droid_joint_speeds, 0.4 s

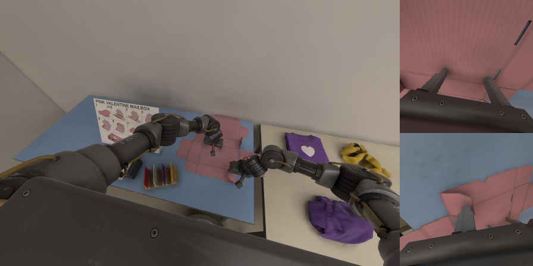R joints 53 28 -90 100 -52 -34 145, 440 -88 54, 17 32 -93, 0 95 32, 0. L joints 62 -2 -97 45 -52 -25 126, 608 41 17, 28 -2 -96, 8 100 0, 85. Torso joints 826. Base. Camera 119 18 775, 60 14 -79, 23 -97 0

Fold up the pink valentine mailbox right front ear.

[0.25, 0.13, -0.05, 0.30, -0.57, 0.17, 0.52, 0.65, 0.00, 0.01, 0.00, 0.01, -0.01, -0.01, 0.01, 0.22, -0.003, 0.000, 0.000, 0.000]
